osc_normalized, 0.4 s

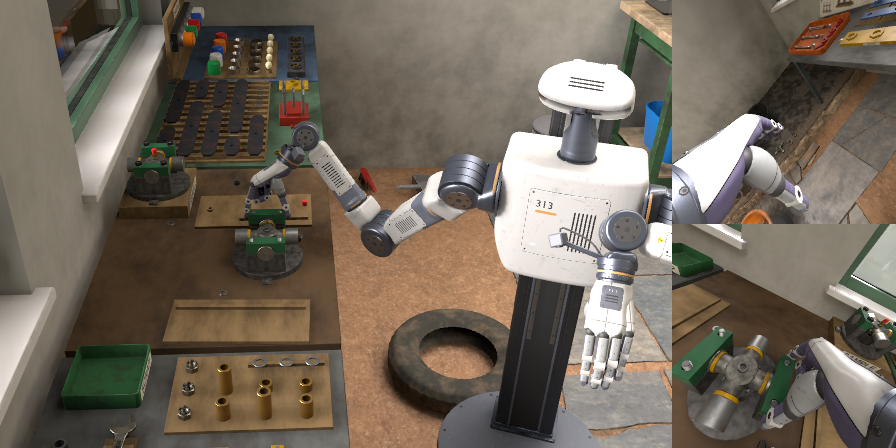R 30 -722 102, 25 9 -97, 35 -94 0, 63, tips 15 -7 125, 15 98 126, 6 45 63, -10 43 56, -22 42 51. L 476 72 220, 0 0 -100, -100 0 0, 96, tips 15 12 123, 21 -106 124, 4 -106 125, -13 -107 122, -28 -104 102. Base. Camera 1540 -38 1085, -81 -27 -52, -32 95 1

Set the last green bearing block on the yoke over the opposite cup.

[-0.004, 0.001, -0.030, 0.000, 0.000, 0.000, -0.01, -0.011, -0.144, 0.019, -0.007, 0.137, 0.028, 0.000, 0.000, 0.000, 0.000, 0.000, 0.000, 0.000, 0.000, 0.000, 0.000, 0.000, 0.000, 0.000, 0.000, 0.000, -1.00, 0.000, 0.000, 0.000, 0.000, 0.000, 0.000, 0.000, 0.000, 0.000, 0.000, 0.000, 0.000, 0.000, 0.000, 0.000, 0.000, 0.000, 0.000]
